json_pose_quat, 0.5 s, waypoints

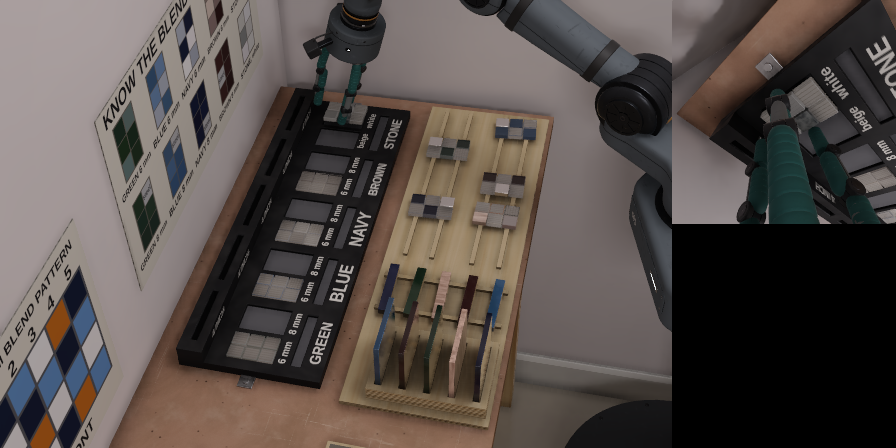R 605 -453 48, 24 -7 -97, -93 26 -25, 57. Base. Camera 562 1156 1309, 3 -71 -70, -100 2 -6
{"arm": {"position": [0.605, -0.453, 0.048], "rotation": [0.074, -0.601, 0.789, -0.102], "gripper": 0.057}, "base": [0.000, 0.000, 0.000]}

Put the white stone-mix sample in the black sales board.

{"arm": {"position": [0.607, -0.453, 0.044], "rotation": [0.079, -0.602, 0.788, -0.105], "gripper": 0.054}}
